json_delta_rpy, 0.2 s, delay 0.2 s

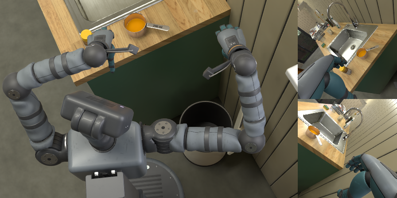R 316 -418 1230, 24 -11 -97, 95 24 21, 62, tips 15 8 124, 21 85 126, 4 85 125, -12 85 122, -28 92 108. L 321 -52 1285, 0 0 -100, -100 0 0, 96, tips 15 12 123, 21 -106 124, 4 -106 125, -13 -107 122, -28 -104 102. Camera -308 -238 2508, 35 6 -93, -9 -99 -10

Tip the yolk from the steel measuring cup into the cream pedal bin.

{"right": {"position": {"x": 3.9, "y": 6.5, "z": 3.4}, "rotation": {"roll": -4.0, "pitch": -4.6, "yaw": 6.0}, "grip": 0.32, "thumb": {"thumb_x": 0.0, "thumb_y": 5.2, "thumb_z": 0.1}, "index": {"index_x": 0.0, "index_y": -5.9, "index_z": 0.1}, "middle": {"middle_x": 0.0, "middle_y": -6.1, "middle_z": 0.1}, "ring": {"ring_x": 0.0, "ring_y": -5.1, "ring_z": 0.1}, "little": {"little_x": 0.4, "little_y": -5.6, "little_z": 0.5}}, "left": {"position": {"x": -0.3, "y": 0.2, "z": 0.1}}}
